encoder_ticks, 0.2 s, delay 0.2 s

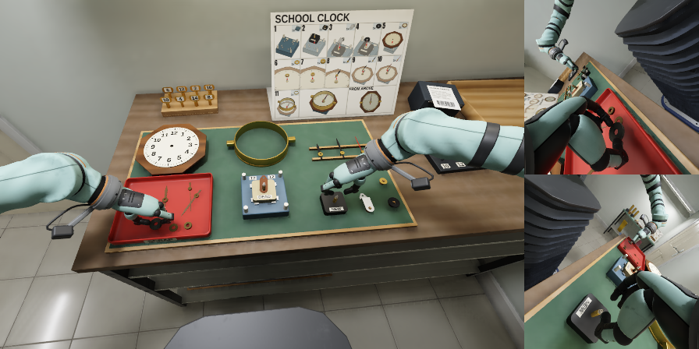R joints 59 80 -64 115 129 -58 -40, 407 -211 64, 0 1 -100, -1 100 1, 12, tips 14 22 91, 15 57 92, 5 36 62. L joints 59 81 -70 120 121 -50 -39, 379 203 36, 1 -1 -100, 0 100 -1, 12, tips 14 -21 91, 15 -55 92, 5 -38 53. Torso joints 228. Base. Head -5 46. Camera 146 -7 522, 58 -6 -81, -8 -100 1
2725,2954,1319,3358,3512,1384,1594,12,14,22,91,15,57,92,5,36,62,2715,2965,1254,3416,3423,1481,1601,12,14,-21,91,15,-55,92,5,-38,53,228,0,0,2048,1992,2570

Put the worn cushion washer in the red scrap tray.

2725,2954,1319,3358,3511,1384,1595,12,14,22,91,15,57,92,5,36,63,2701,2953,1226,3394,3406,1510,1567,0,14,-25,89,16,-50,90,5,-37,54,227,0,0,2048,1992,2570
